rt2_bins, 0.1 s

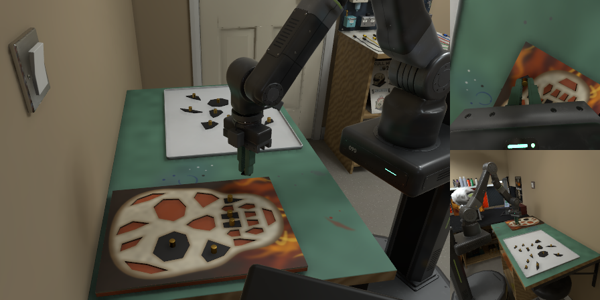R 503 -94 72, 0 0 -100, -22 97 0, 11. Base. Camera 911 547 571, -41 -75 -51, -88 48 0

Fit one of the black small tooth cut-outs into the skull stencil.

0 136 145 125 128 128 152 254 128 128 128
